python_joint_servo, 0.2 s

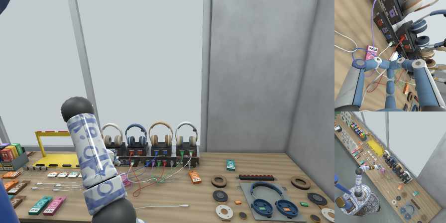R joints -40 39 -6 113 72 -31 20, 595 216 181, 76 -12 -64, 24 -86 44, 0, tips 0 -9 133, 5 3 132, -7 5 133. Torso joints 589. Base. Camera -267 -179 784, 94 8 -33, 7 -100 -4
arm.servo_j([-0.706, 0.673, -0.104, 1.975, 1.264, -0.549, 0.355])
arm.gripper.move(0.000)
arm.move_thumb(0.000, -0.009, 0.133)
arm.move_index(0.005, 0.003, 0.132)
arm.move_middle(-0.007, 0.005, 0.133)
torso.move(0.589)
base.move(0.000, 0.000, 0.000)

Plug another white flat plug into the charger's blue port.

arm.servo_j([-0.641, 0.837, -0.099, 1.849, 1.065, -0.562, 0.505])
arm.move_thumb(0.000, -0.003, 0.129)
arm.move_index(-0.001, 0.000, 0.128)
arm.move_middle(-0.001, 0.001, 0.128)
